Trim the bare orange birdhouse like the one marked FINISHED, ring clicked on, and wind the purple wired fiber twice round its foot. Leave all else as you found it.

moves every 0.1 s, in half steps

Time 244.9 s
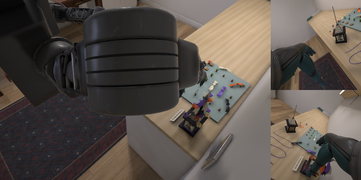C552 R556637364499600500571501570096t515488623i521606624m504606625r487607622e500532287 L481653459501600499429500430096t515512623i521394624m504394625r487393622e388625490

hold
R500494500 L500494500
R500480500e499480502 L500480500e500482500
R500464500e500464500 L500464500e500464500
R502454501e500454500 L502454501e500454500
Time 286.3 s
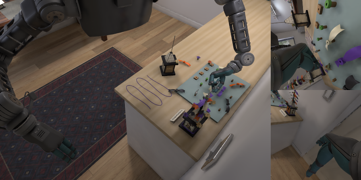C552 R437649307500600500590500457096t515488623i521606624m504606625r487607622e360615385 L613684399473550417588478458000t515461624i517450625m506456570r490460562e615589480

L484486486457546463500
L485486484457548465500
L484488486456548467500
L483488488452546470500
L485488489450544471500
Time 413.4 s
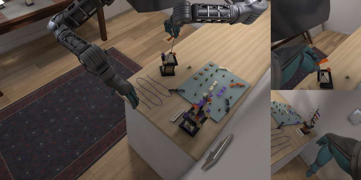C552 R490649360500600500590500457096t515488623i521606624m504606625r487607622e414615438 L554633453524596511542500409007t515466624i524443625m506444625r490460563e634595446

L501504498
L499510497498500499500
L498524499
L500538500
L500550500
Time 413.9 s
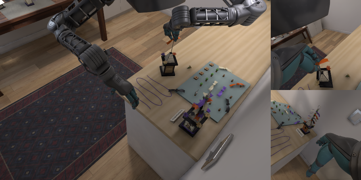C552 R490649360500600500590500457096t515488623i521606624m504606625r487607622e414615438 L554639452525596511542499409007t515466624i524443625m506444625r490460563e634597447

L500556500
L501560498
L501560498e499518508
L500558500
L500554500
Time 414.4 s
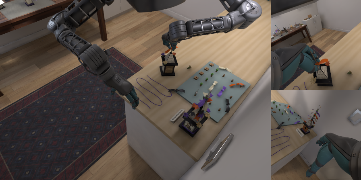C552 R490649360500600500590500457096t515488623i521606624m504606625r487607622e414614438 L554655452525596511542499409007t515466624i524443625m506444625r490460563e633603449

L500542500
L500526500
L500512500
hold
hold
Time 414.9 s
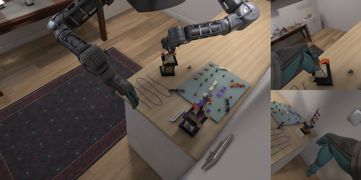C552 R490649360500600500590500457096t515488623i521606624m504606625r487607622e414614438 L554660452525596511542499409007t515466624i524443625m506444625r490460563e632606450

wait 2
Lr500500499
Lt500499500i500501500m500501500r500500499
Lt500501500i500499500m500499500r500500501
Lt500503500i500496500m500496500r500500501
Lt500505500i500494500m500494500
Lt500511500i500488500m500484500r500500501
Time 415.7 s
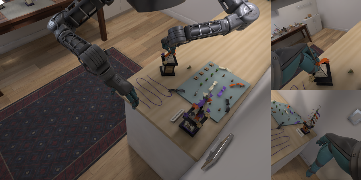C552 R490649360500600500590500457096t515488623i521606624m504606625r487607622e414615438 L554660452525596511542499409013t515469624i524440625m506441625r490460563e632606450

Lt500508500m500488500r500500502
Lm500492500r500500503
hold
hold
hold
L500494500
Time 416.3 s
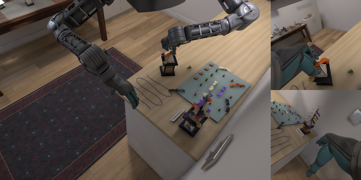C552 R490649360500600500590500457096t515488623i521606624m504606625r487607622e414614438 L554660452525596511542499409032t515477624i524430625m506430625r490460566e632606450

L500482500i499500500
L500458500
L500436500
L500416500
L502404501e505458485
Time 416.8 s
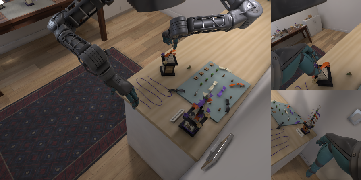C552 R490649360500600500590500457096t515488623i521606624m504606625r487607622e414615438 L554647452525596510542499409032t515477624i523430625m506430625r490460566e633601448

L500402500e501456483
L500410500e500458485
L499432502e502452486
L499458502e501450487
L500480500e505464494
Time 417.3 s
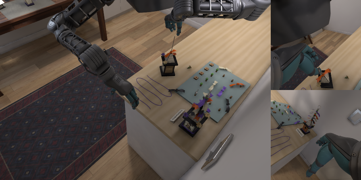C552 R490649360500600500590500457096t515488623i521606624m504606625r487607622e414615438 L554626452525596510542499409032t515477624i523430625m506430625r490460566e634588444

Le501488498
hold
hold
hold
Lt500504501i500495502m499504498
Lt500514502i498483503m499516487
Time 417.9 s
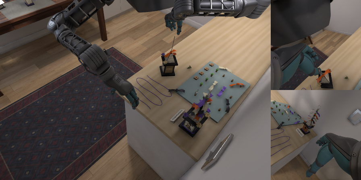C552 R490649360500600500590500457096t515488623i521606624m504606625r487607622e414614438 L554626452525596511542499409033t515477625i523429626m506430625r490460566e634587444

Lt500526500i496472500m499524470
Lt500530498i495472497m500521460
Lt500523497i494481496m501511468
Li495491497m501501481
Lm501501491
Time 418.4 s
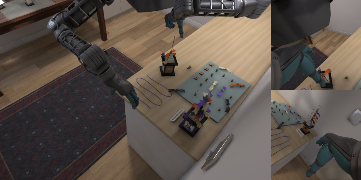C552 R490649360500600500590500457096t515488623i521606624m504606625r487607622e414614438 L554626452525596511542499409070t515511623i516396624m506456580r490460566e634587444

Lm500501494
Lt500495501i500505501
L498506499499494502500t500489501i500512501
L497512497497484501500t500485501i500512501
L494524493493468501500t500487500i500508499
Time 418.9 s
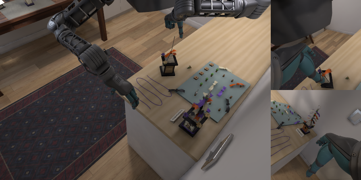C552 R490649360500600500590500457096t515488623i521606624m504606625r487607622e414614438 L554627452524596511547499412054t515502625i515407626m506457574r490460566e635588445

L492534490490454502500t500489500i500509499
L491542487490440502500t500488500i500511500
L490546484490434502500t500487500i500513500e547514541
L492548483492430503500t500489500i500512500e547512546
L496548480492430503500t500491500i500510500
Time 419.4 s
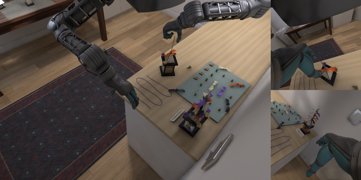C552 R490649360500600500590500457096t515488623i521606624m504606625r487607622e414615438 L551638448516598514586494449028t515483624i515423625m506457574r490460566e646591455

L500550480495430502500t500499500i500505500
L503552479495430502500t500498500i500503500
L511556481495428502500t500501500
L518556480497428503500t501492499i501509499m500500499r500500499
L526558481497430503500t500497500i500501500m500499500r500501500
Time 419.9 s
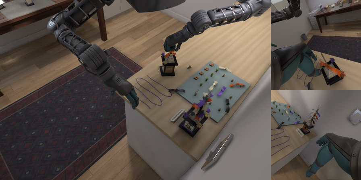C552 R490649360500600500590500457096t515488623i521606624m504606625r487607622e414615438 L553652443503598517599494513021t515479624i516430625m506457574r490460566e657597470

L535560481497430501500t501489498i501510498m500500499r500500499
L542564484499428502500t499501500i499496500m500500501r500500501
L548568487497428503500m500500501
L551576495495428502500i499494501
L554582503495428502500
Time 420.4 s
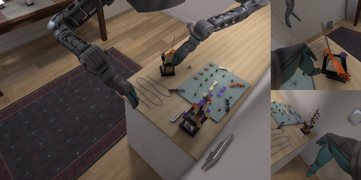C552 R491649360500600500590500457096t515488623i521606624m504606625r487607622e414615438 L564670439490599514571497571018t515476624i515429625m506457574r490460566e663607493

L558584513493428501500
L561582526491428500500
L568566544493428497500
L574548555494428495500
L580524565497430492500e496484591
